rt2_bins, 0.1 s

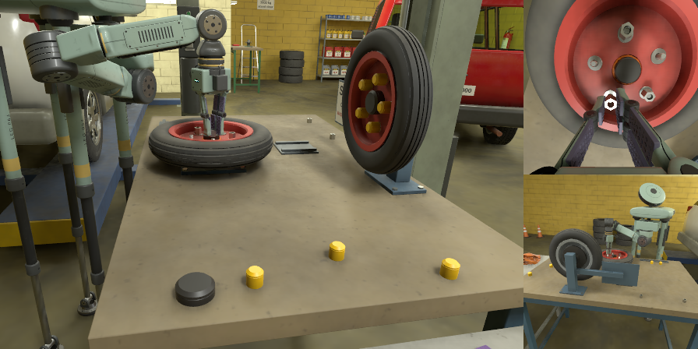R 539 -231 116, 0 0 -100, 66 75 0, 16. Base. Camera 781 -1169 357, -11 93 -35, 99 13 3

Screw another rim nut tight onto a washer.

0 129 127 127 128 128 128 232 128 128 128
